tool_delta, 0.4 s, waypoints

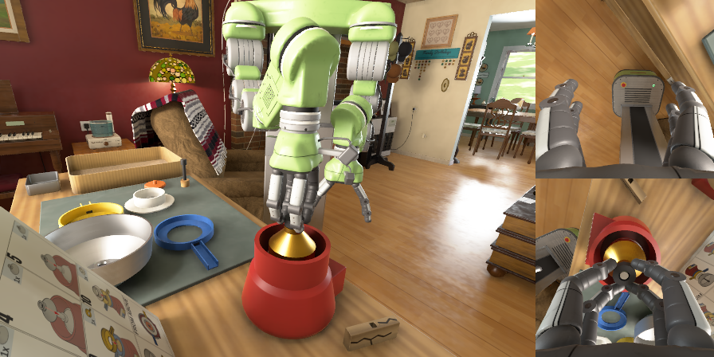R 50 217 408, 0 100 0, -43 0 -90, 19, tips 19 -18 146, 18 17 146, -18 8 144, -18 -8 145. L 199 322 647, 0 100 0, -99 0 13, 126, tips 18 74 147, 18 -74 147, -18 -74 147, -18 74 147. Base. Camera 395, 1 34 94, 100 -4 0

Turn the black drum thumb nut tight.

R501500501500500498519t499492500i500509500m500521502r500480501 L500500500 B500500500
